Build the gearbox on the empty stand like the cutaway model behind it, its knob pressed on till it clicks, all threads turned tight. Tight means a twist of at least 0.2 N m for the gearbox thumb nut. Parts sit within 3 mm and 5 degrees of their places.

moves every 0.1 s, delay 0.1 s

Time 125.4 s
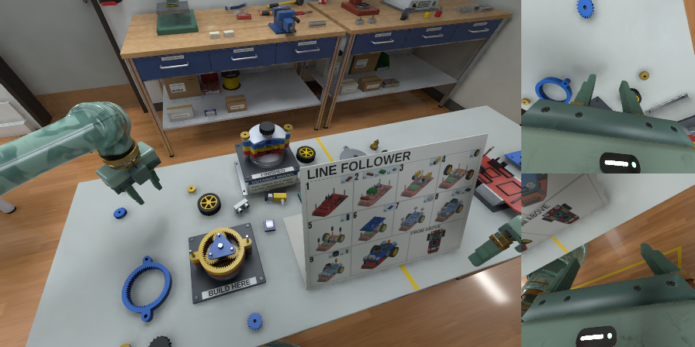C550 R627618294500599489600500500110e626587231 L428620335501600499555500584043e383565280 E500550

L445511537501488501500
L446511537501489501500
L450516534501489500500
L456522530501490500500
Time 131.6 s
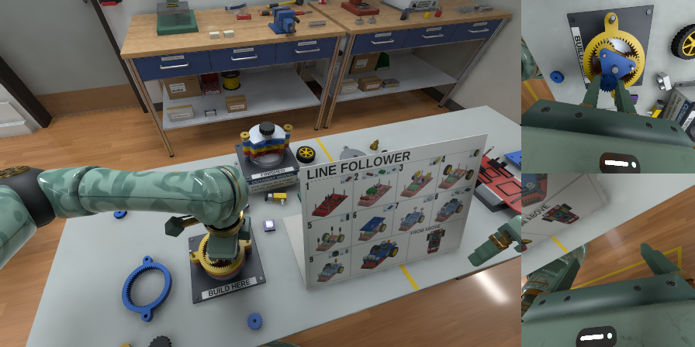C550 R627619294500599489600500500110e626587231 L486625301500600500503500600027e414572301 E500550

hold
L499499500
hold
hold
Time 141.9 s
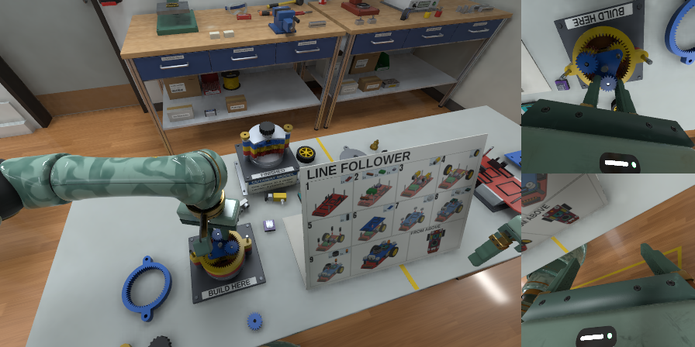C550 R627619294500599489600500500110e626587231 L477625309500600500401500514026e406565300 E500550

hold
L500495499
L500487499
L502476498500504500500
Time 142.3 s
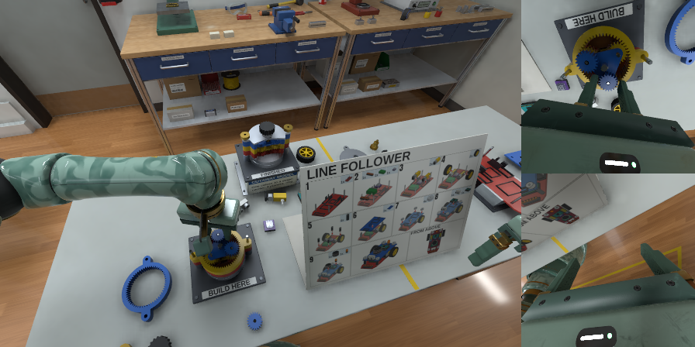C550 R627619294500599489600500500110e626587231 L477624309500600500401500514036e406565300 E500550

L505465496500511500500
L510469492500522500500
L516483489500533501500
L519496487500538501500e520508507
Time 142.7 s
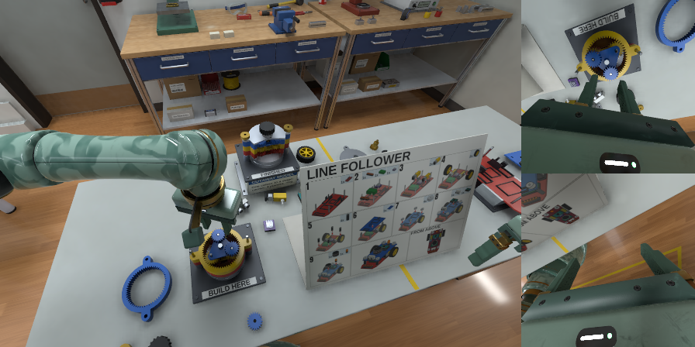C550 R627619294500599489600500500110e626587231 L479613308500600500405500531036e407557303 E500550

L519501487500539500500e520514505
L519503486500540500500e520514504
L519502487500540500500e521513504
L520502487500540500500e522513503
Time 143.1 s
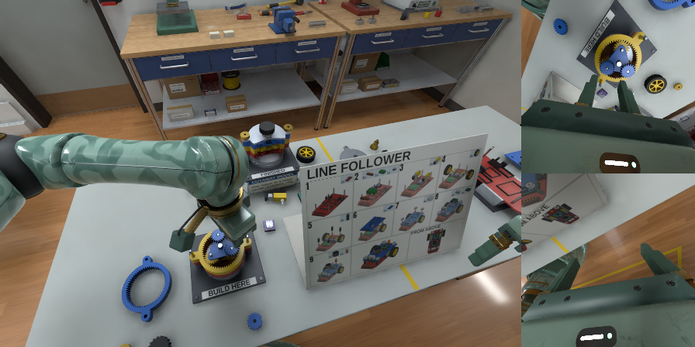C550 R627619294500599489600500500110e626587231 L486612303500600500431500573036e416561306 E500550

L519503487500540500500e522513502
L519503487500539500500e522513501
L518502488500536500500e521513500
L514501490500530500500e517510499
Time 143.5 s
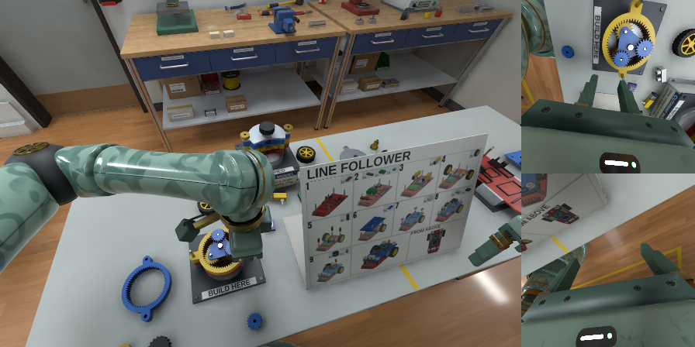C550 R627618294500599489600500500110e626587231 L496613297500600500491500600036e425566307 E500550

L509501493500521500500e511507499
L505501496500511500500e506504499
L502500498500504500500
hold
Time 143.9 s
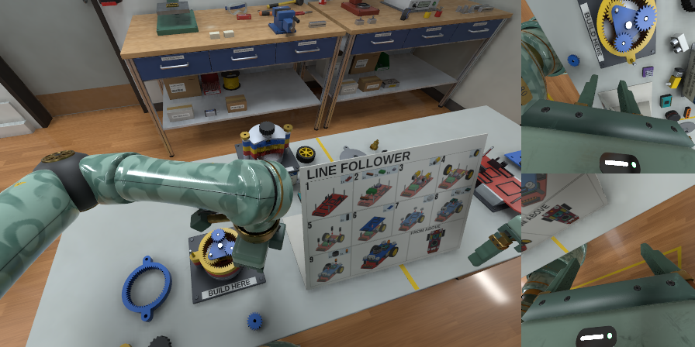C550 R627619294500599489600500500110e626587231 L500614294500600500524500597036e430570306 E500550

hold
L499500500
B497498505
B490493517
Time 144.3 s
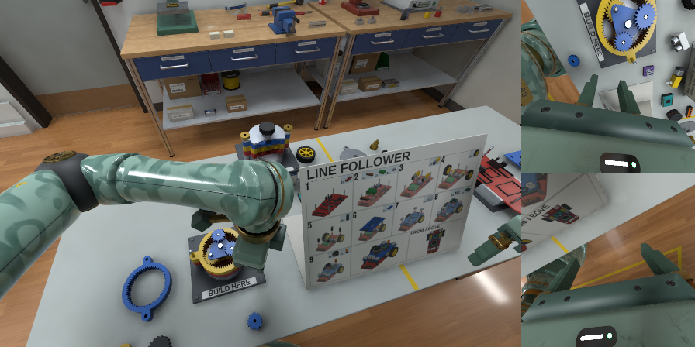C550 R627619294500599489600500500110e626587231 L500614294500600500524500597036e430570306 E500550

B481487532
B473482545
B468478553
B467477556
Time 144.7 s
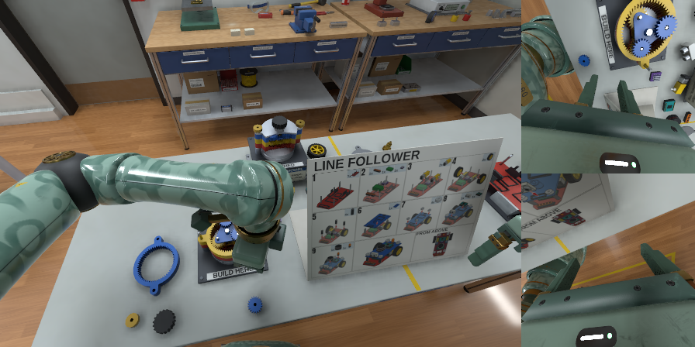C550 R627619294500599489600500500110e625587230 L500614294500600500524500597036e431570310 E500550

B469478553
B474481545
B482487531
B491494515
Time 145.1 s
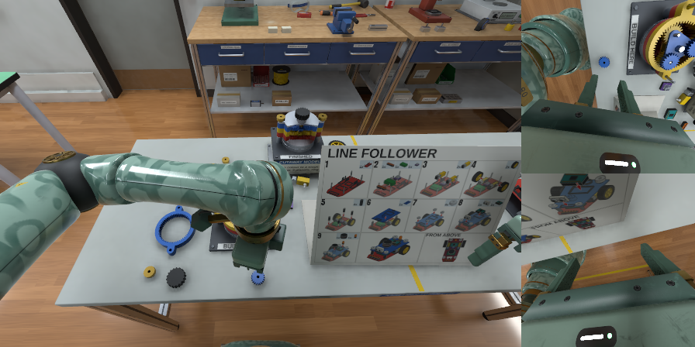C550 R627619294500599489600500500110e625587231 L500614294500600500524500597036e430570309 E500550

hold
hold
hold
hold
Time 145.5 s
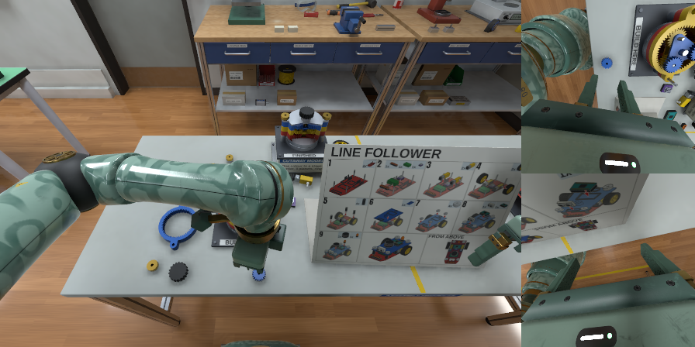C550 R627619294500599489600500500110e626587231 L500614294500600500524500597036e430570306 E500550

hold
hold
L500502500500505500500
L500505499500513500500
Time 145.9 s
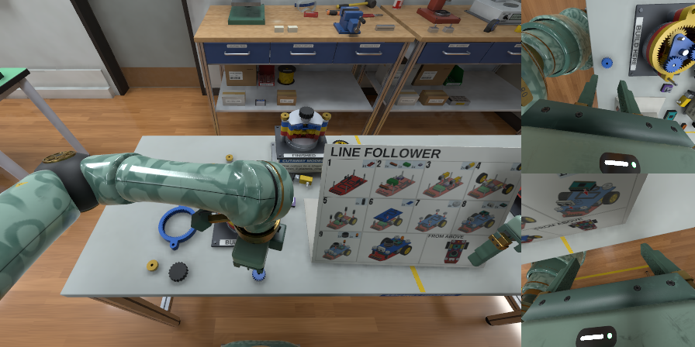C550 R627619294500599489600500500110e626587231 L500614294500600500525500597036e430570306 E500550

L500510499500523500500
L500515500500532500506e500523489
L500517499500538500500e500528485
L500518499501541500500e500528484
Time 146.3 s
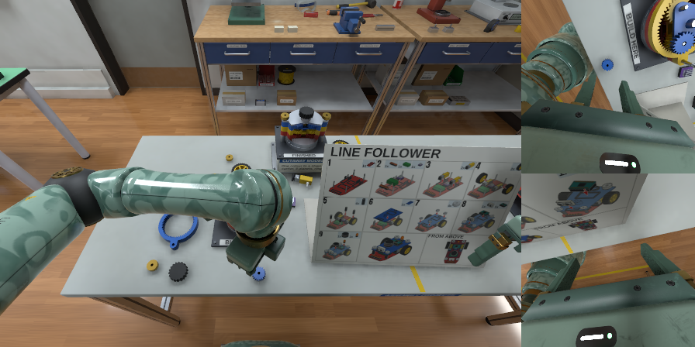C550 R627619294500599489600500500110e626587231 L500618294500600499553501585042e430576304 E500550

L500518499501541500500e500527483
L500519499501542500500e501527482
L500519499501542500500e501525481
L500518499500542500500e501524480
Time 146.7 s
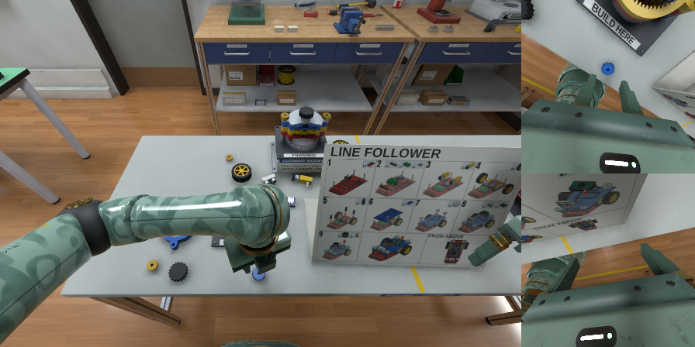C550 R627619294500599489600500500110e626587231 L500627293500600500595500532042e430587296 E500550

L500517499500540500500e502522480
L500516499501536500500e502519481
L500512500501527500500e501514486
L500508500501518500500
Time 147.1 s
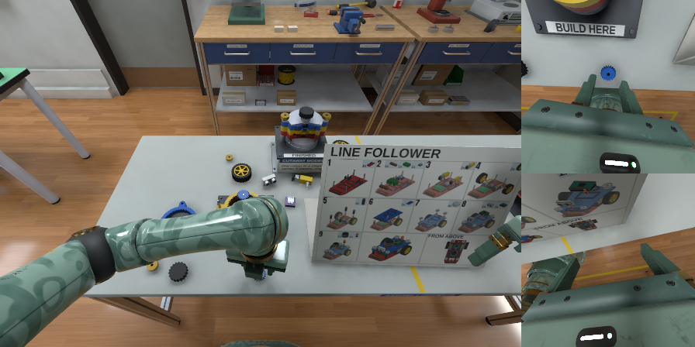C550 R627619294500599489600500500110e626587231 L501634293500600500597500477042e431597288 E500550

L500503499500509500500
L500500499
hold
hold
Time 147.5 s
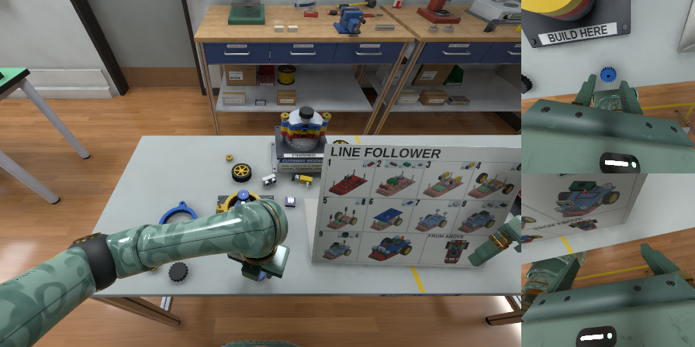C550 R627619294500599489600500500110e626587231 L500636293500600500594500466042e431599286 E500550

L500503500
L500508500
L500514500
L500518500
L500516499
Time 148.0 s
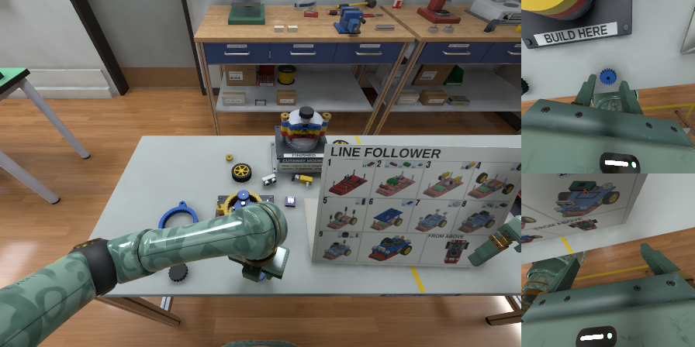C550 R627619294500599489600500500110e626587231 L501639293500600500594500466042e431601284 E500550

L499511499
L499505500
hold
hold
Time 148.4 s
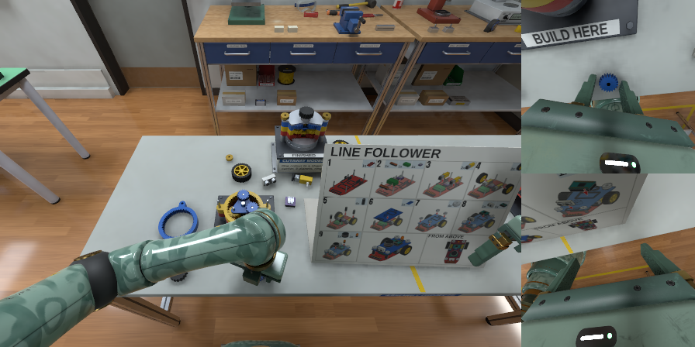C550 R627619294500599489600500500110e626587231 L500644293500600500594500466042e431604280 E500550

L500499500501500500460
L500499500501500500460e501502497
L500500500500500500460
hold
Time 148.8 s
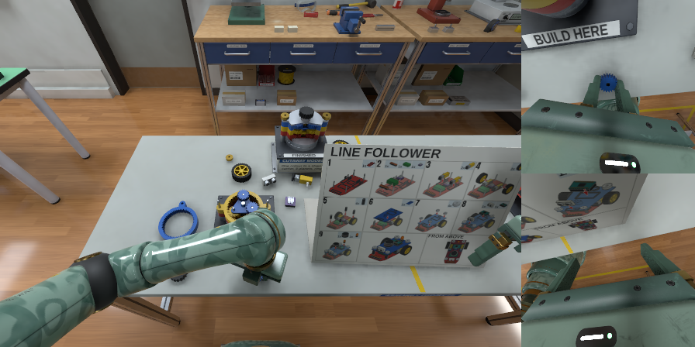C550 R627619294500599489600500500110e626587231 L500644293500600500594500466026e431604279 E500550

hold
hold
L500490499
L500478500500501500500
L498461506500504500500e495469535
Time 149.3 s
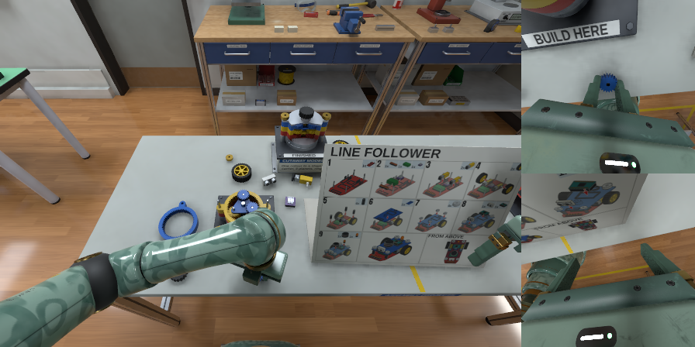C550 R627619294500599489600500500110e626587231 L500643293500600500594500466026e432604280 E500550

L493450513500509500500e492456545
L485451529499520500500e486455538
L479458543499530501500e482460527
L476461552499534501500e481464520
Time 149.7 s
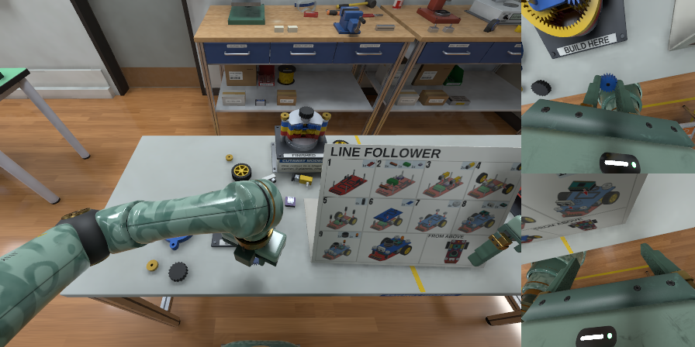C550 R627619294500599489600500500110e626587231 L499627297500600501590500457026e428589295 E500550

L476467551500534500500e484471514
L478487546501531500500e489491503
L481508539501526500500e494506495
L488520523501516500500e499514491
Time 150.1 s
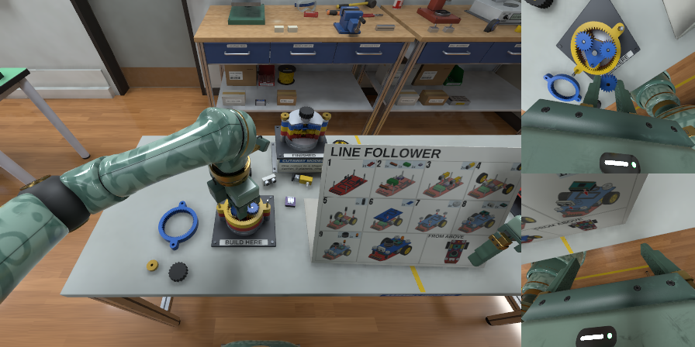C550 R627619294500599489600500500110e626587231 L488613320500600500555499417026e421578301 E500550

L496521508
L500514500
L501506499
hold
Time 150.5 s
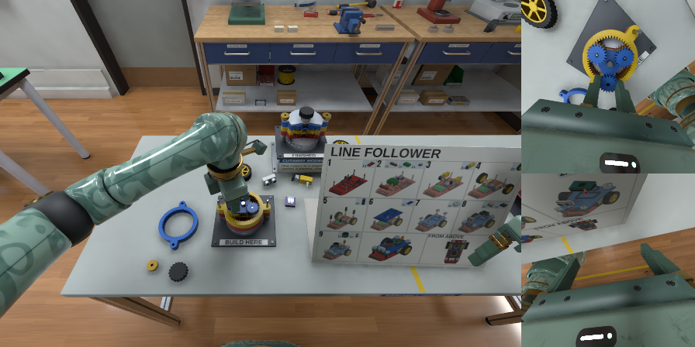C550 R627619294500599489600500500110e626587231 L485620327500600500543500410026e421583297 E500550

L500500499
hold
L499502499
L499504499
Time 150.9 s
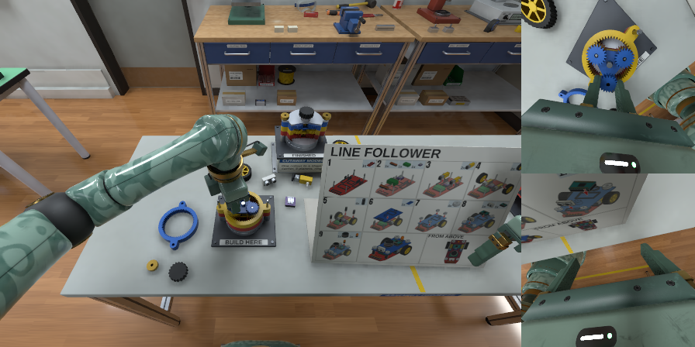C550 R627619294500599489600500500110e626587231 L485620327500600500543500410026e421583297 E500550

L499506500
L500506500
L500505499
L500505500
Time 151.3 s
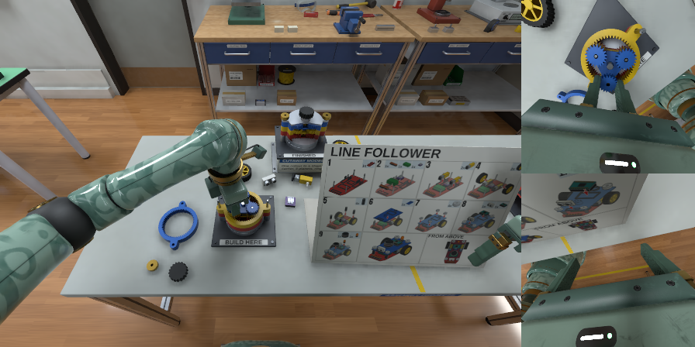C550 R627619294500599489600500500110e626587231 L485623326500600500543500410026e421585296 E500550

L500505500
L500505499
L500505500
L500505500
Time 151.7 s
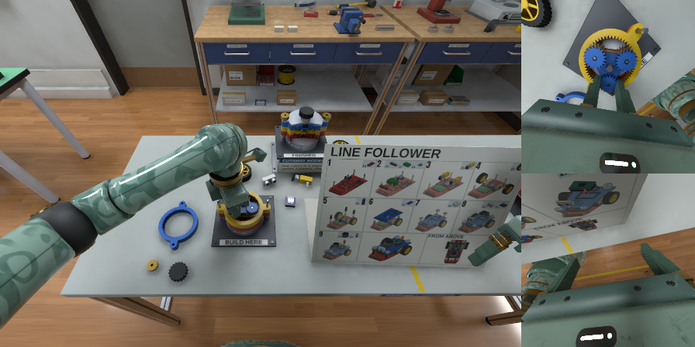C550 R627619294500599489600500500110e626587231 L485625326500600500543500410026e422587295 E500550

L500500500
hold
hold
hold
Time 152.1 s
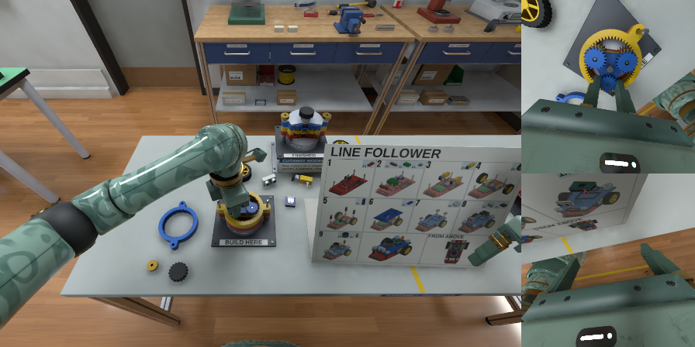C550 R627619294500599489600500500110e626587231 L485625326500600500543500410026e422587295 E500550

hold
hold
L500500500500500500510
hold
hold
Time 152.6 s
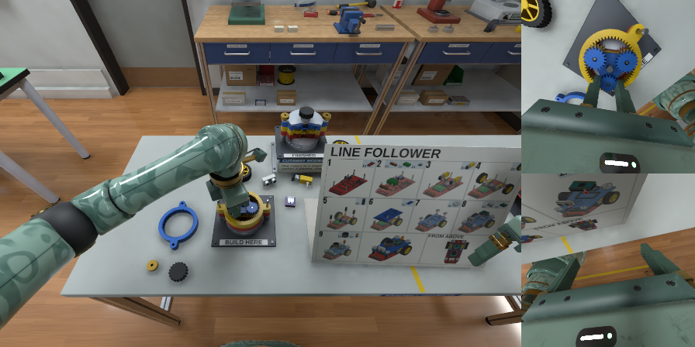C550 R627619294500599489600500500110e626587231 L485625327500600500543500410036e422587295 E500550

L499494499
L499486499
L495474500500496500500
L488464499500490500500
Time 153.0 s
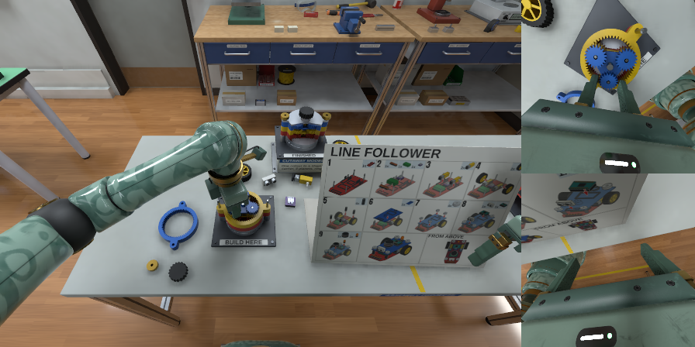C550 R627619294500599489600500500110e626587231 L484623326500600500543500410036e421585296 E500550

L473470499499480500500
L458488499499468500540
L449502499499461500540e457493482
L448507499500459500540
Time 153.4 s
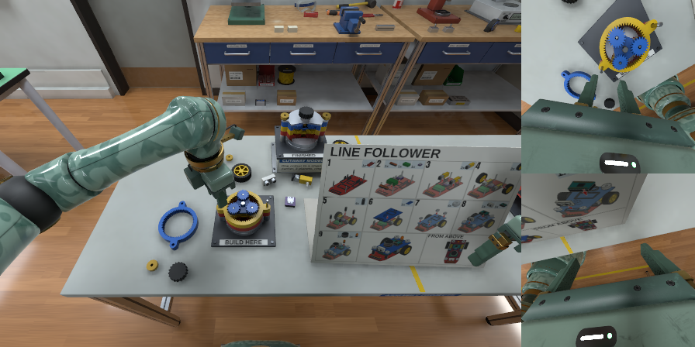C550 R627619294500599489600500500110e626587231 L474612326500600500567500426038e409574298 E500550

L450513500500459500540
L451521500499460500500
L459533499499468500500
L474544500500480500500
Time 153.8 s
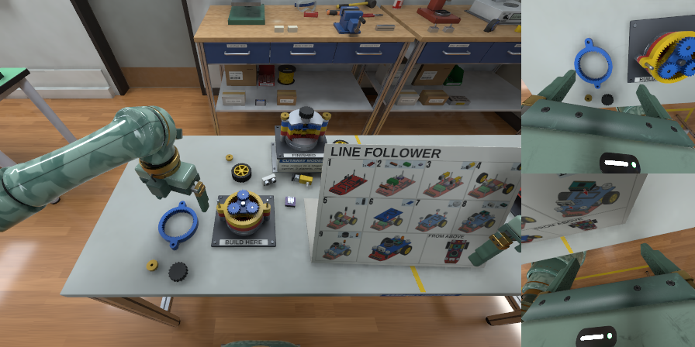C550 R627619294500599489600500500110e626587231 L452618326500600500598500478109e393573286 E500550

L487542500501491500500
L496531500501497501500
L500516500
L501506500
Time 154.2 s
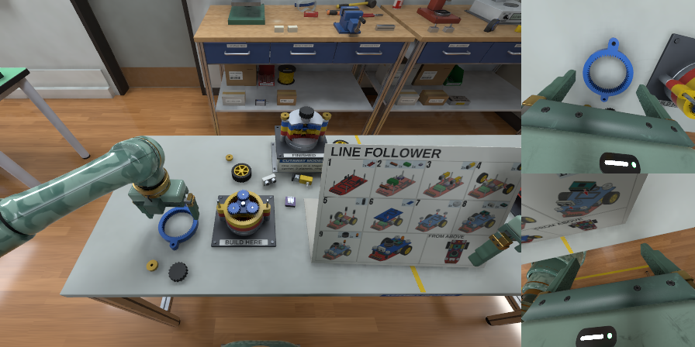C550 R627619294500599489600500500110e626587231 L445634326500600500600500497109e390580278 E500550

hold
L500500499
hold
L500504499
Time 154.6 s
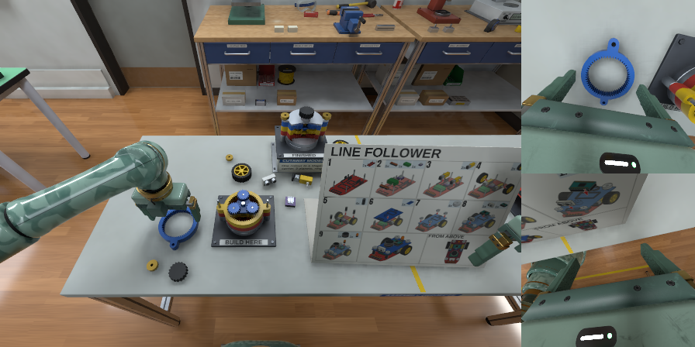C550 R627619294500599489600500500110e626587231 L445636326500600500600500497109e391581278 E500550

L500511498500499500500
L500516497
L500517499500499499500e505511493
L500512500
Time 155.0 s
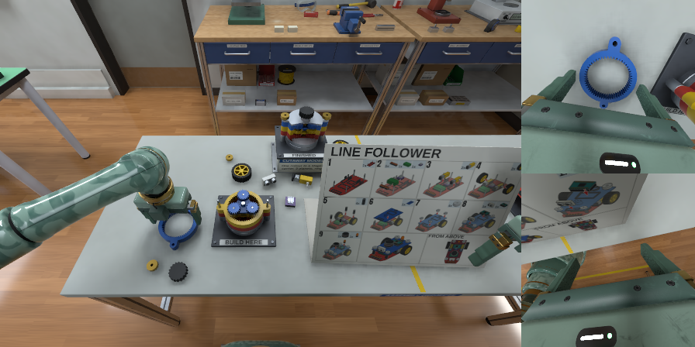C550 R627619294500599489600500500110e626587231 L445640325500600500600500498109e391583277 E500550

L500505499500500500500
hold
L500500500
L500500500500500500460
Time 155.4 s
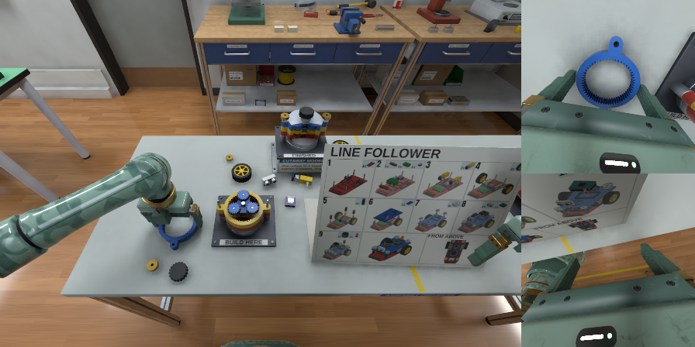C550 R627619294500599489600500500110e626587231 L445644325500600500600500498109e393586276 E500550

L500500500500500500460
L500499500500500500460
L500499500500500500490
L500499499500500500490
L500500499500500500490
hold
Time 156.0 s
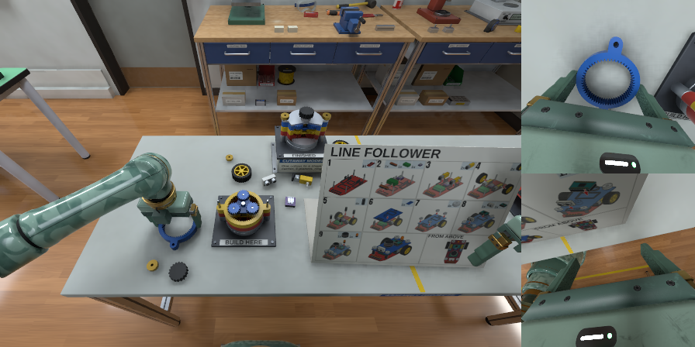C550 R627619294500599489600500500110e626587231 L445644325500600500600500498103e393586276 E500550

hold
L500499500
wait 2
L500490500
L500479500
L501462500500499500500
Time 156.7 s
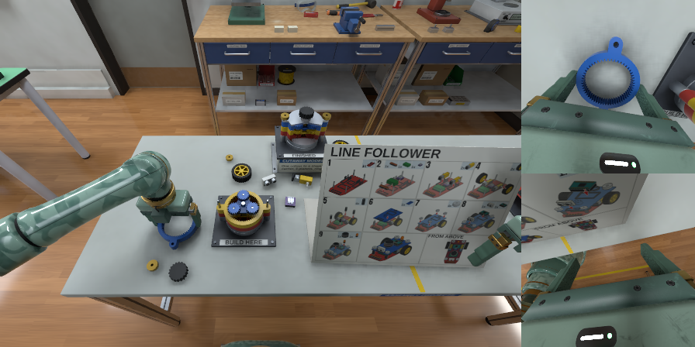C550 R627619294500599489600500500110e626587231 L445641325500600500600500498103e392585276 E500550

L504448499500496500500
L516445501500484500500
L529451502499471500500
L539466504499463500500
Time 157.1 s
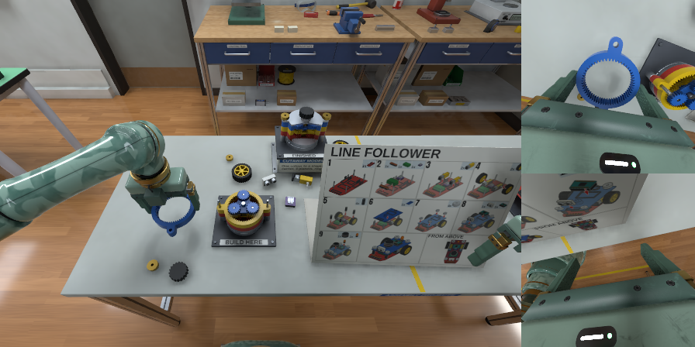C550 R627619294500599489600500500110e626587231 L449621326500600501599500514103e390575282 E500550

L544478504499459500500
L545487504500457499500
L544490504500456499500
L544491504500456499500e535487524
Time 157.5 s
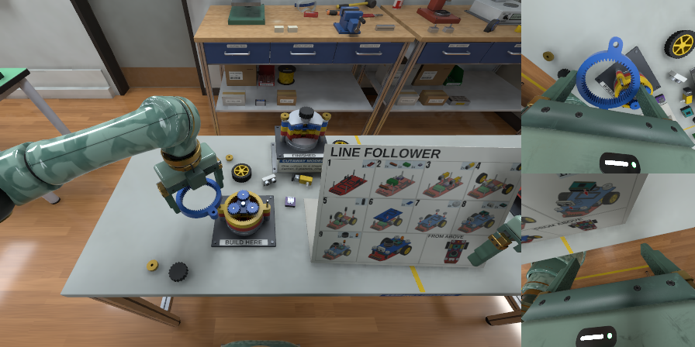C550 R627619294500599489600500500110e626587231 L468612328500600500573500568103e401566296 E500550

L544492504500457499500e536488522
L543498504500459499500e536491518
L538506503500463500500e533496513
L523514502501477500500
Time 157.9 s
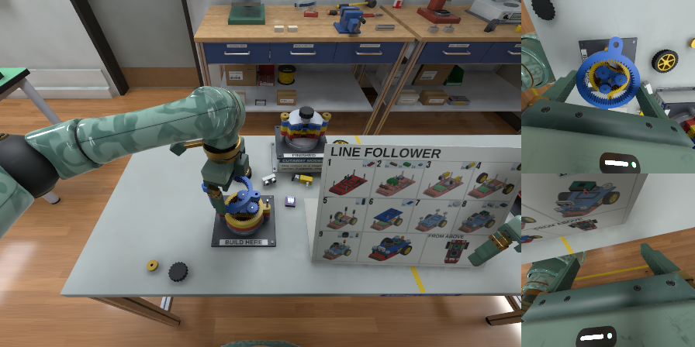C550 R627619294500599489600500500110e626587231 L486611330500600499521501598103e416561306 E500550

L509518501501490499500
L501512500
L499504499
hold
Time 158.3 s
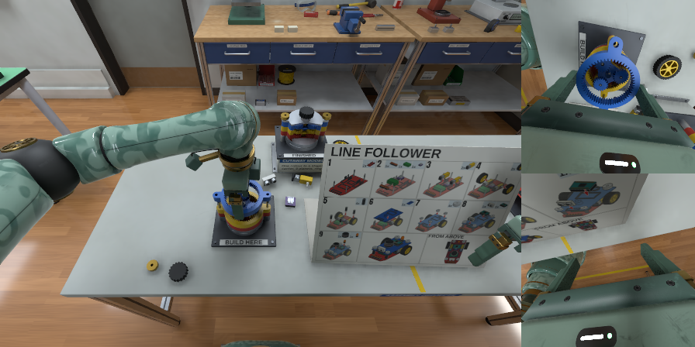C550 R627619294500599489600500500110e626587231 L490616330500600500506500600103e422564307 E500550

hold
hold
L500501499
L500503499
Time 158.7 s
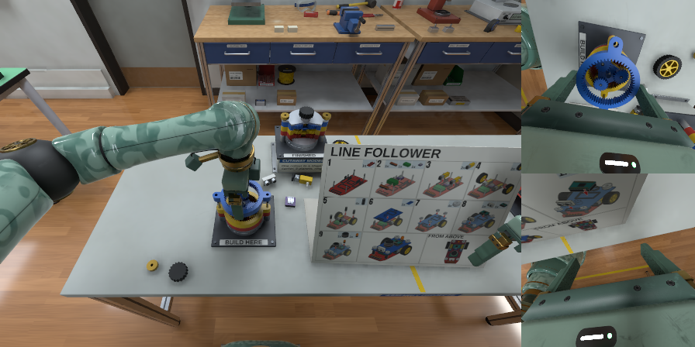C550 R627619294500599489600500500110e626587231 L490616330500600500506500600103e422564307 E500550

L501505499
L500505499
L500505500
L499505500
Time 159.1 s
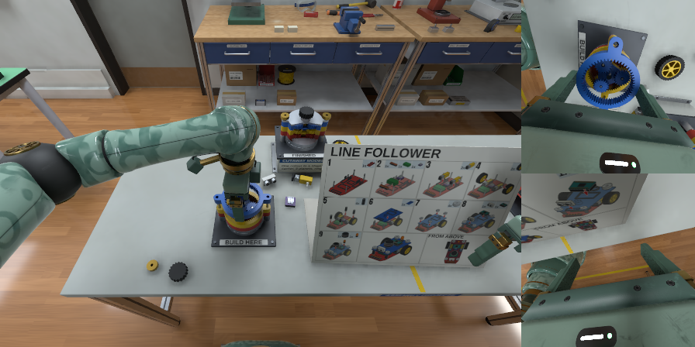C550 R627619294500599489600500500110e626587231 L490619330500600500506500600103e422565306 E500550

L500505500
L500505499
L500505499
L500505500
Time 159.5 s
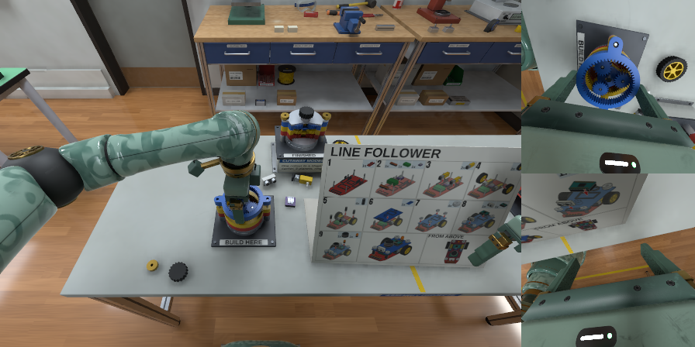C550 R627619294500599489600500500110e626587231 L490621330500600500506500600103e422567306 E500550

L500505500
L500505499
L500505499
L500505500
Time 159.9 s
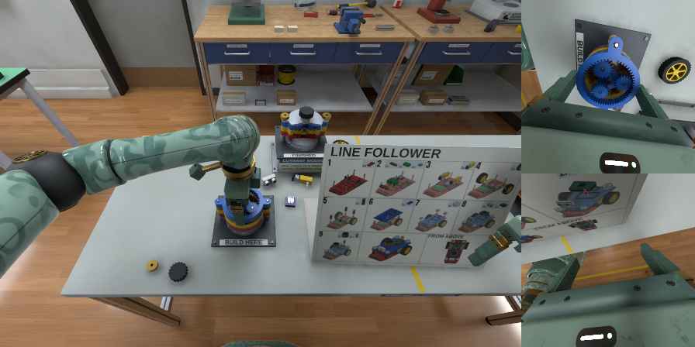C550 R627619294500599489600500500110e626587231 L490624330500600500506500600103e422568305 E500550

L500505500
L499504500
L499504500
L500504500
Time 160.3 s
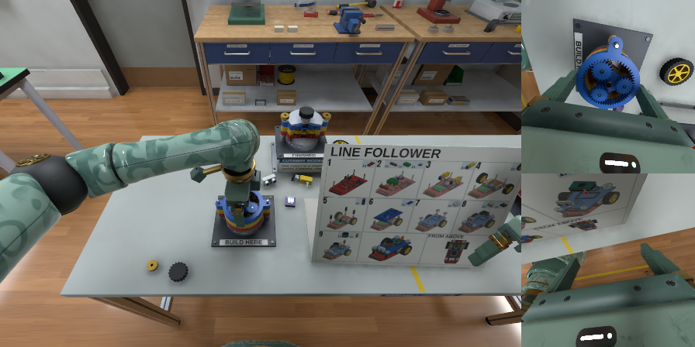C550 R627619294500599489600500500110e626587231 L490626330500600500506500600103e422570305 E500550

hold
L500500500500500500500
hold
hold
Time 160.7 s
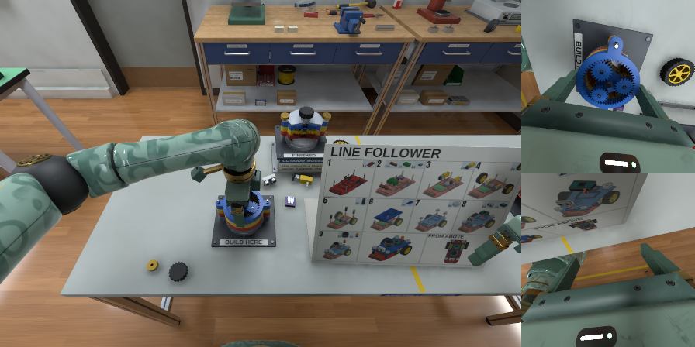C550 R627619294500599489600500500110e626587231 L490626330500600500506500600103e423570305 E500550

hold
hold
hold
L500500499500500500510
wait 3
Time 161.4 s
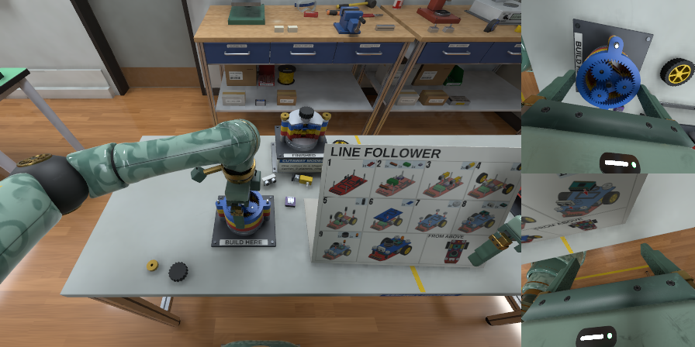C550 R627619294500599489600500500110e626587231 L490626330500600500506500600110e423570305 E500550

L500498500
L500492500
L499482499
L492469500
L484459502
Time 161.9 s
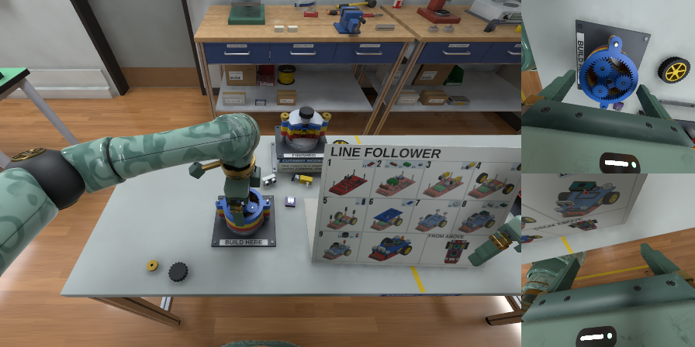C550 R627619294500599489600500500110e626587231 L490621330500600500506500600110e422567306 E500550

L466469505
L448486508
L437498509500500500500
L436501509e455503474
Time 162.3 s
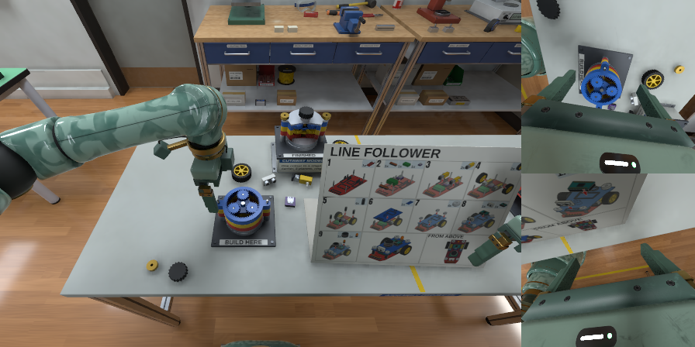C550 R627619294500599489600500500110e626587231 L473611332500600500506500600110e410559304 E500550

L436500509e459502472
L437500509e463499472
L436500509e467497472
L437500509e471497473
